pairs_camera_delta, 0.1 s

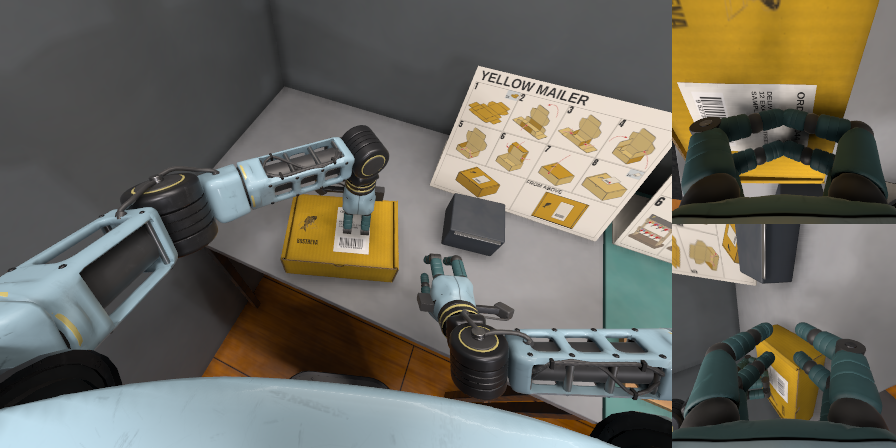R 194 90 584, 7 -36 93, -6 93 36, 22, tips 19 -19 131, 19 19 131, -19 19 131, -19 -19 131. L 47 -9 701, 0 51 86, 10 -86 51, 0, tips 19 5 107, 19 -6 107, -19 -6 108, -19 5 108. Base. Head 6 59. Camera 1468, 0 -51 -86

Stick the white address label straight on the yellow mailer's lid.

R: position x=+1 y=+0 z=+0 grip=+1 thumb thumb_x=+0 thumb_y=+0 thumb_z=+0 index index_x=+0 index_y=+0 index_z=+0 middle middle_x=+0 middle_y=+1 middle_z=+0 ring ring_x=+0 ring_y=+0 ring_z=+0 | L: position x=+0 y=+43 z=-17 rotation rx=-0.6 ry=-0.3 rz=-0.4 thumb thumb_x=+0 thumb_y=-4 thumb_z=-2 index index_x=+0 index_y=+7 index_z=-4 middle middle_x=+0 middle_y=+7 middle_z=-4 ring ring_x=+0 ring_y=-5 ring_z=-4 | base forward=+0 left=+0 turn_left=+0.0 | head pan=+0.2 tilt=-0.1
